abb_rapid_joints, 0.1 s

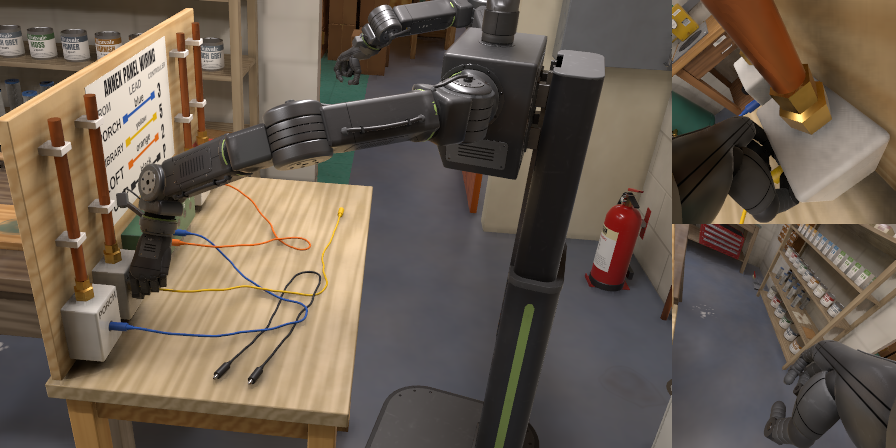R joints 133 78 -131 130 -119 74 -92, 461 -327 244, 6 10 -99, 86 -50 0, 12, tips 14 22 90, 14 57 92, 5 36 62, -8 33 56, -18 33 50. L joints 94 52 -127 67 -100 68 -52, 554 487 58, 16 -17 -97, 24 -95 21, 2, tips 13 -29 90, 15 -48 92, 6 -38 53, -8 -36 47, -18 -35 42. Torso joints 791. Base. Camera -78 1293 735, 28 -83 -47, -94 -34 4
T_ROB_R: MoveAbsJ [132.9,77.9,-131.1,129.8,-119.5,74.2,-92.3], vmax, fine, tool0;
T_ROB_R: g_MoveTo 12.3;
T_ROB_R: Set_thumb [13.8,22.0,90.3];
T_ROB_R: Set_index [14.2,57.5,91.8];
T_ROB_R: Set_middle [5.3,36.3,62.1];
T_ROB_R: Set_ring [-8.0,33.5,55.7];
T_ROB_R: Set_little [-17.9,32.9,49.9];
T_ROB_L: MoveAbsJ [93.6,51.7,-127.0,66.5,-99.7,68.0,-51.9], vmax, fine, tool0;
T_ROB_L: g_MoveTo 1.8;
T_ROB_L: Set_thumb [13.3,-28.5,90.2];
T_ROB_L: Set_index [15.2,-48.2,92.0];
T_ROB_L: Set_middle [5.7,-37.6,53.2];
T_ROB_L: Set_ring [-8.2,-36.0,47.5];
T_ROB_L: Set_little [-18.4,-34.9,42.5];
Set_torso [791.1];
Set_base [0.0,0.0,0.0];

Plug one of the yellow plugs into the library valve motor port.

T_ROB_R: MoveAbsJ [132.8,77.7,-131.1,129.6,-119.4,74.0,-92.3], vmax, fine, tool0;
T_ROB_R: g_MoveTo 12.4;
T_ROB_R: Set_thumb [13.8,21.9,90.3];
T_ROB_R: Set_index [14.2,58.1,91.9];
T_ROB_R: Set_middle [5.3,36.3,62.2];
T_ROB_R: Set_ring [-8.0,33.4,55.7];
T_ROB_R: Set_little [-17.8,32.9,49.9];
T_ROB_L: MoveAbsJ [93.0,50.6,-126.6,64.5,-99.0,67.8,-52.9], vmax, fine, tool0;
T_ROB_L: g_MoveTo 0.0;
T_ROB_L: Set_thumb [17.5,-47.2,80.0];
T_ROB_L: Set_index [20.3,-28.9,77.5];
T_ROB_L: Set_middle [5.7,-37.7,53.9];
T_ROB_L: Set_ring [-8.1,-35.7,48.0];
T_ROB_L: Set_little [-18.2,-35.0,42.4];
Set_base [0.1,-0.1,0.0];
